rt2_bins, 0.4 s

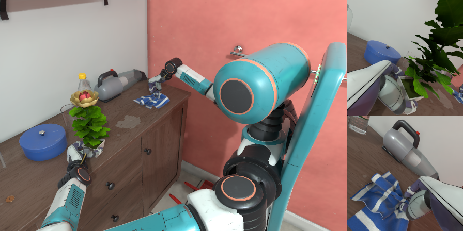R 713 -415 24, 0 0 -100, 100 0 0, 0, tips 16 42 121, 21 56 121, 4 54 123, -13 57 121, -29 57 108. L 645 94 44, 14 -93 -34, -99 -14 -2, 56, tips 16 -9 123, 21 -82 123, 4 -78 124, -12 -73 120, -28 -74 108. Camera 48 513 659, 41 -72 -56, -85 -53 6

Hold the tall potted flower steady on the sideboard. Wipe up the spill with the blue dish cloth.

0 128 128 128 128 128 128 169 128 121 128 128 134 128 128 134 128 129 130 127 129 133 128 128 128 128 128 128 128 79 128 133 127 128 124 128 128 124 128 128 124 128 128 124 127
